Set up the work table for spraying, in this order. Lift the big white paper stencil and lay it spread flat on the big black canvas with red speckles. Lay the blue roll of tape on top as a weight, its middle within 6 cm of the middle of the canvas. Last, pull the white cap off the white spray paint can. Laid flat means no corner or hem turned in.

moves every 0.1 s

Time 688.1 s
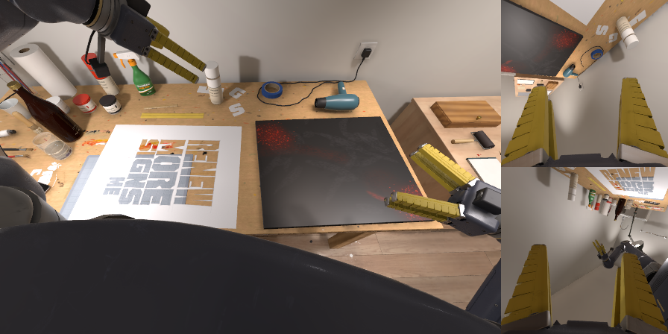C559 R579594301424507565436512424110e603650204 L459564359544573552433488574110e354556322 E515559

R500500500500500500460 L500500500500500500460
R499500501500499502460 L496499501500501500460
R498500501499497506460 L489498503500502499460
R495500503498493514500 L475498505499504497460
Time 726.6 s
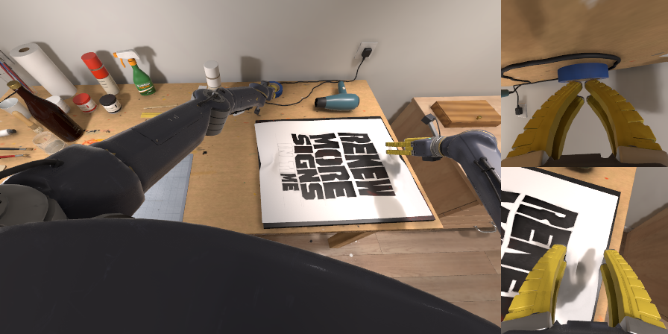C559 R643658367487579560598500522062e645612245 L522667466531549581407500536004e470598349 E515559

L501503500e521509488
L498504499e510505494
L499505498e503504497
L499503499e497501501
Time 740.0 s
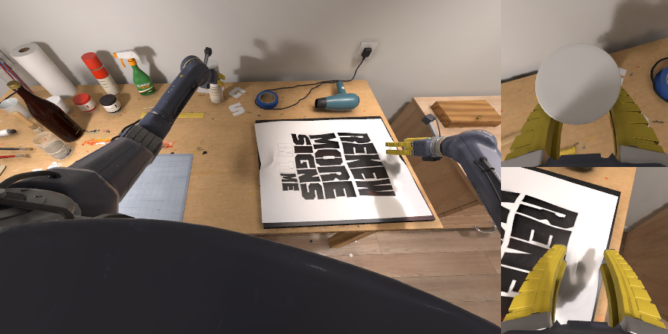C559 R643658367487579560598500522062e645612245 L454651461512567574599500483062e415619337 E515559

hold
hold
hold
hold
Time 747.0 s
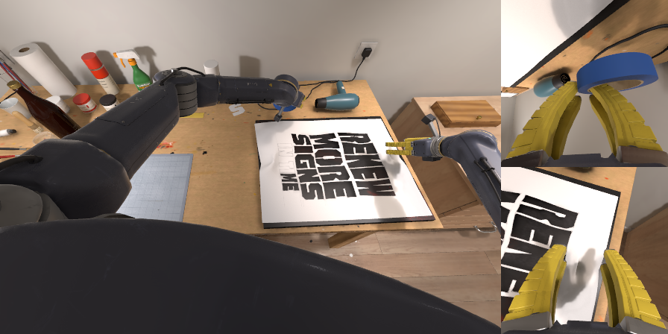C559 R643658367487579560598500522062e645612245 L550651422539569561416500555012e449588357 E515559

L532493450
L532495450500502500500
L532497450
L532500451500502501500
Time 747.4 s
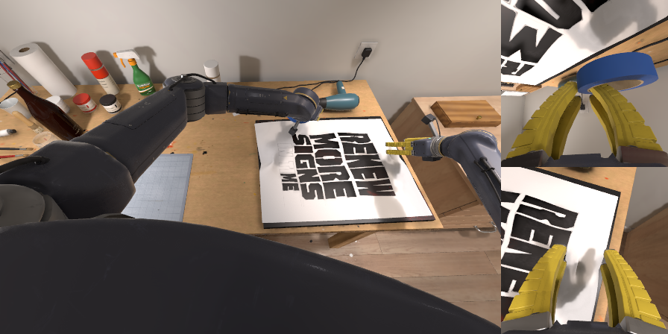C559 R643658367487579560598500522062e645612245 L563649402541569560418500557012e455591355 E515559

L532502450
L532504451500501500500
L532506451500501500500
L531510451500502500500
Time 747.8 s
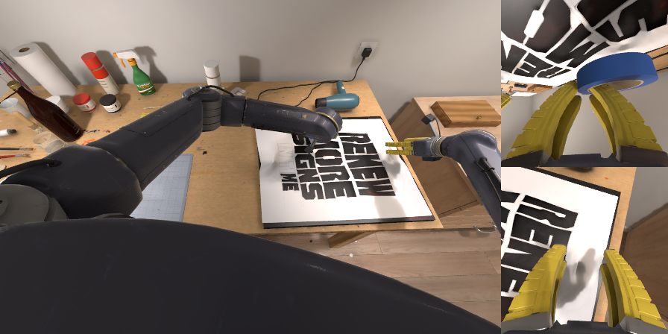C559 R643658367487579560598500522062e645612245 L576651381542569559419500558012e466597350 E515559

L531512452500502500500
L530519453
L528523456500501500500
L522528464500502500500
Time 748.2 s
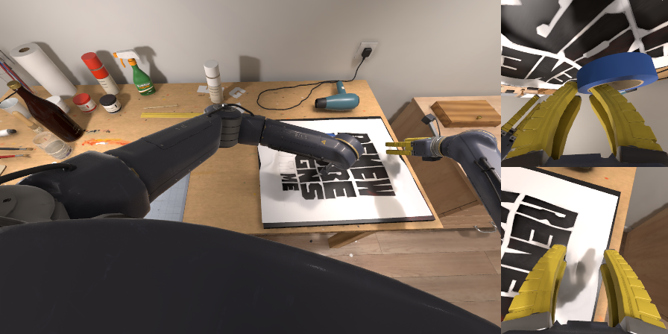C559 R643658367487579560598500522062e645612245 L588658362543569558420500560012e479605342 E515559

L515528475
L509524486
L504517493500501500530
L501508498
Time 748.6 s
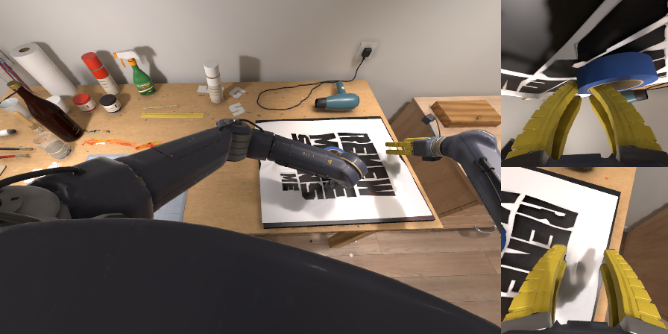C559 R643658367487579560598500522062e645612245 L593668355544569557421500561012e484610336 E515559

hold
hold
L499500501
hold
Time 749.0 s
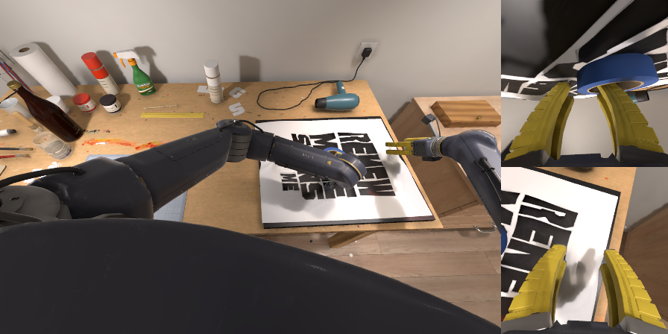C559 R643658367487579560598500522062e645612245 L593668354544569557421500561043e484610336 E515559

hold
hold
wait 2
L500485500
L499471500500500500540
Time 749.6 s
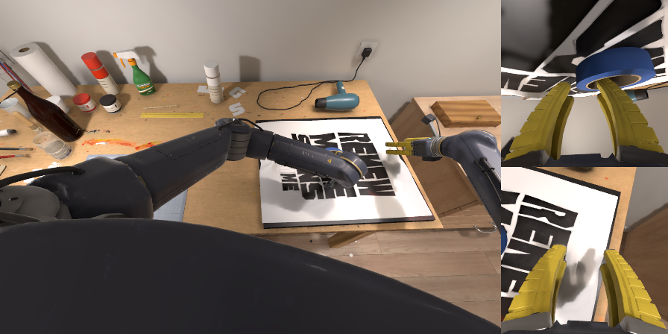C559 R643658367487579560598500522062e645612245 L593664355544569557421500561043e483610337 E515559

L496472502500500500540
R499499500500500500526 L491482505499499500540
R496497501501497498500 L480484511498496497540
R492492502501493495500 L467482516497491493540
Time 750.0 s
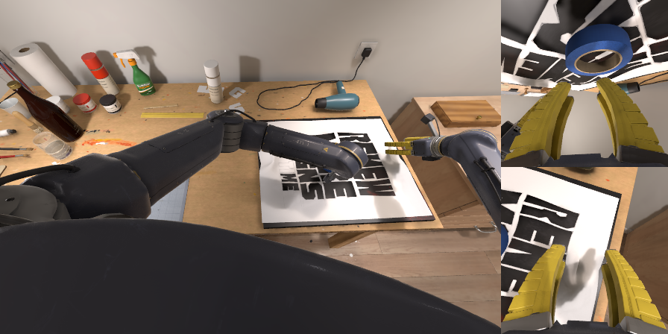C559 R642657367487578561597498524071e645612245 L587655358544569557419503558043e479606341 E515559

R483485504503486490500 L456482520493484486540
R474478505504479486500 L451484522490477479540
R465474507505473483500 L447488523489473476540
R460471509507470480500 L445491523489473475540
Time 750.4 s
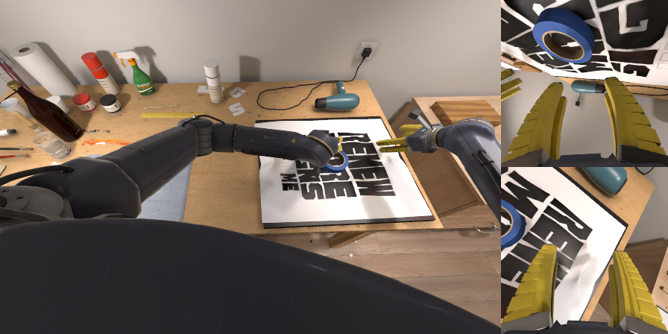C559 R630648369484578561582476553089e646609247 L566649366544565562410535527075e458614342 E515559

R456472509507469479500 L445492524489474474540
R455473509508468479500 L445494524489474473528e445522485
R454475510508468479500 L445496525489474473500e447521482
R453479509508469479500 L445497525489475473500
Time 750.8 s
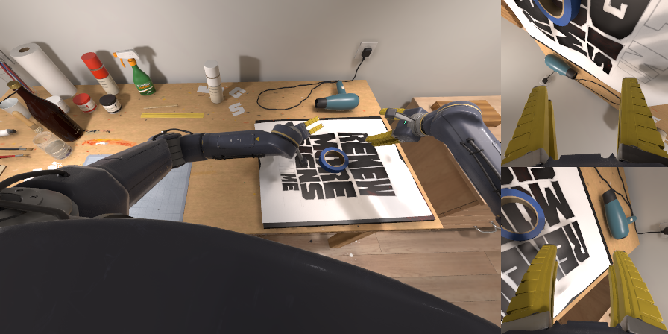C559 R611637373480576562539448576089e645607253 L543646377544559568428568488110e435623337 E515559

R452479510508469479500 L445498524489476473500
R452481510509469479500 L445498525490476472500
R452482510510469478500e488500526 L445499526490477471500
R450484510510469479500e486501527 L445500525490478471500
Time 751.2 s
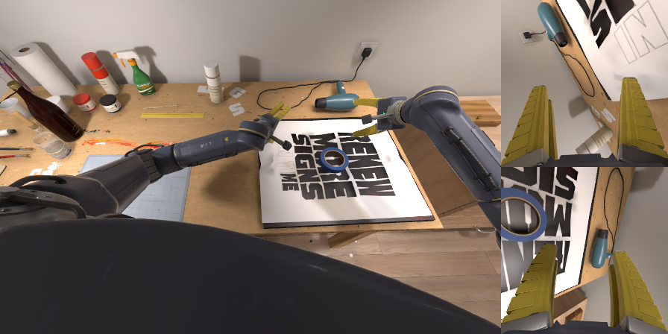C559 R591629377477575562485434574089e641606264 L520646387543553573469585457110e415630326 E515559

R450485510510469479500e485499529 L444501526490478471500
R450486511510469479500 L445501526490479471500
R450488510510470479500 L446501526491480470500
R449489510511470479500 L446502527491480470500
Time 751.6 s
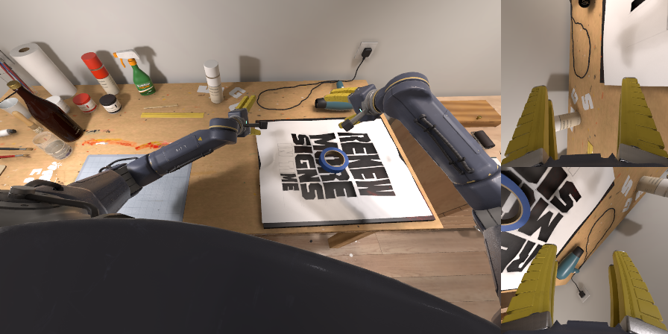C559 R570624382472574561437438546089e635605276 L498646398541546579521579443110e399634314 E515559

R449489510512470478500 L446503528491480469500
R449490511512470478500 L446503529491481468500
R449491510512470479500e475496530 L447504530491482468500
R448493510512470479500 L447505531491482468500
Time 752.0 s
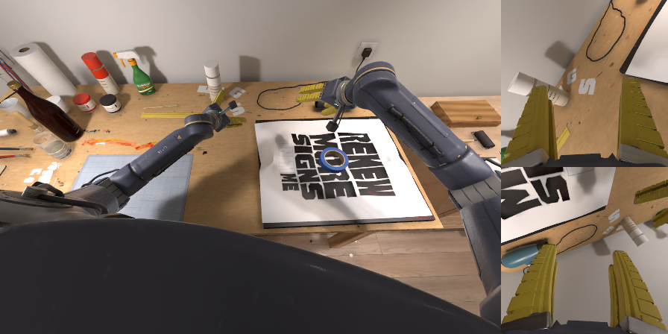C559 R549620386468573561409459502089e626602289 L475647411539539583567550445110e391636303 E515559

R448494510513470479500 L449506532492483468500
R449493510513470479500 L449507534492484468500
R454495509512473481500 L451508537493486471500
R461496508511478484500 L454510540494488476500
